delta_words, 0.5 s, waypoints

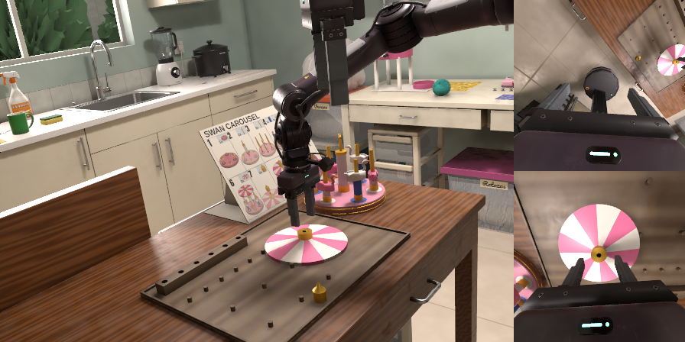R 50 496 1125, 1 100 0, -63 0 -77, 56. L 80 108 634, 0 100 0, -1 0 100, 110. Base. Camera 586, -4 31 95, 99 13 0

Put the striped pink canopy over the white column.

R down 43 away 1 tipaway 0 L away 1 tipaway 0 B500500500
